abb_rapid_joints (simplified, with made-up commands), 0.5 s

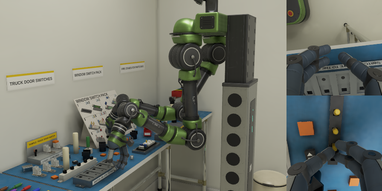R joints -46 26 83 -23 -81 -147, 504 161 23, -7 -7 -100, -98 -17 8, 0, tips 0 -7 145, 12 10 147, -12 6 146. L joints 48 -12 134 -19 -86 -155, 276 494 47, 0 0 -100, 21 98 0, 13, tips 0 15 145, 12 -14 147, -12 -15 147. Torso joints 542. Base. Camera -423 1545 545, 47 -87 -16, -88 -48 -1
T_ROB_R: MoveAbsJ [-46.2,25.7,83.4,-22.7,-81.3,-147.2], v10, fine, tool0;
T_ROB_R: g_MoveTo 0.0;
T_ROB_R: Set_thumb [0.0,-7.4,145.4];
T_ROB_R: Set_index [11.5,10.2,147.3];
T_ROB_R: Set_middle [-11.5,6.3,145.7];
T_ROB_L: MoveAbsJ [48.3,-11.5,133.7,-18.7,-86.5,-155.1], v10, fine, tool0;
T_ROB_L: g_MoveTo 12.8;
T_ROB_L: Set_thumb [0.0,15.4,145.3];
T_ROB_L: Set_index [11.5,-14.3,146.6];
T_ROB_L: Set_middle [-11.5,-14.7,146.6];
Set_torso [542.1];
Set_base [0.0,0.0,0.0];

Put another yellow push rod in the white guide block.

T_ROB_R: MoveAbsJ [-48.7,20.1,97.1,-21.5,-88.0,-151.9], v150, fine, tool0;
T_ROB_R: g_MoveTo 0.2;
T_ROB_R: Set_thumb [0.0,-3.0,144.0];
T_ROB_R: Set_index [11.5,4.5,145.3];
T_ROB_R: Set_middle [-11.5,6.0,145.6];
T_ROB_L: MoveAbsJ [48.3,-11.6,133.8,-18.7,-86.5,-155.2], v10, fine, tool0;
T_ROB_L: g_MoveTo 12.3;
T_ROB_L: Set_thumb [0.0,14.9,145.5];
T_ROB_L: Set_index [11.5,-14.2,146.7];
T_ROB_L: Set_middle [-11.5,-14.6,146.7];
Set_base [0.0,0.1,0.0];
